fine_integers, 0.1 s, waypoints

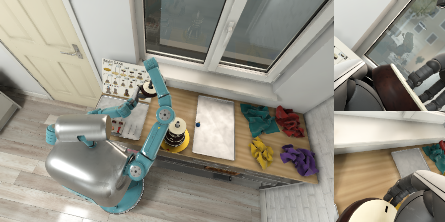R 580 -118 364, -23 28 -93, 59 -72 -36, 48, tips 15 15 124, 23 78 126, 6 79 125. L 562 -95 337, 63 -77 -8, -77 -63 0, 37, tips 14 -11 124, 15 -83 125, 6 -44 72. Base. Camera -50 -378 1263, 48 12 -87, 36 -93 7
57961,-11840,36372,-26285,-9387,1800,4813,1517,1536,12436,2341,7817,12564,611,7880,12532,56154,-9487,33718,17736,-8411,16346,3745,1448,-1088,12405,1526,-8267,12499,610,-4399,7171,0,0,0

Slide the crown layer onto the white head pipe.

57972,-11717,36377,-26343,-9289,1829,4826,1527,1512,12436,2335,7807,12566,609,7840,12456,56185,-9380,33690,17828,-8465,16277,3659,1539,-1062,12409,1548,-8236,12502,614,-4403,7044,11,-1478,-634
